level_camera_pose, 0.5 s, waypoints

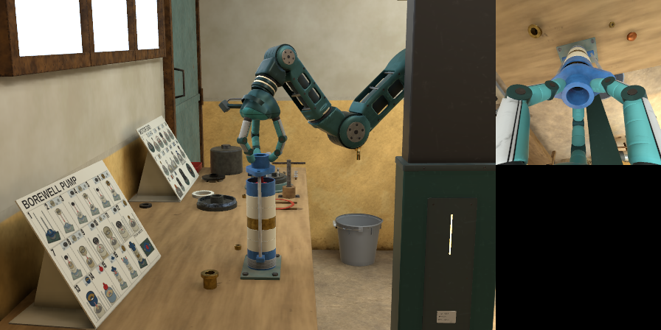R 26 274 1465, 0 100 0, 74 0 67, 39, tips 0 -29 152, 24 14 152, -24 14 152. Base. Camera 565, 0 20 98, 100 2 0
R507569616500600500574500567039t500500500i500500500m500500500 B500500500

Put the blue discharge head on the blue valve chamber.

R507571616500600500574500567024t500523490i475481485m525480484
